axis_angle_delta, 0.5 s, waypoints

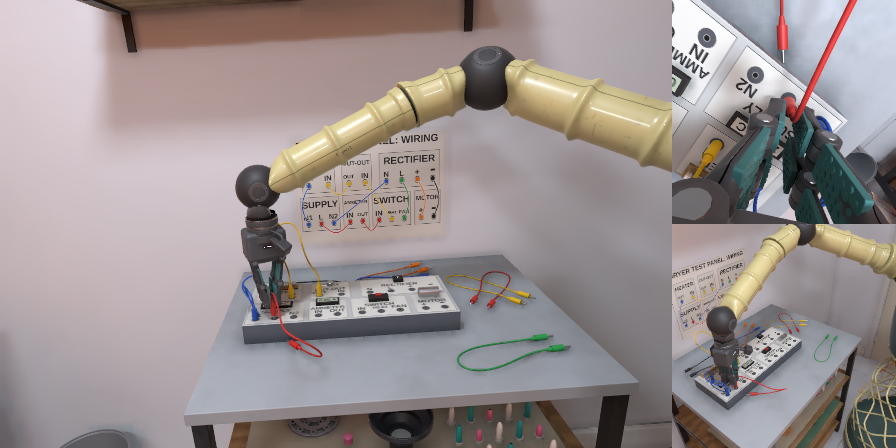R 857 109 92, 2 0 -100, 40 92 1, 10. Camera 176 597 499, 66 -68 -30, -73 -68 -6

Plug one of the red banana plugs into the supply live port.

position: 0.0 0.0 -1.0; rotation: -0.44 -0.90 0.00 4.7; gripper: 0.0
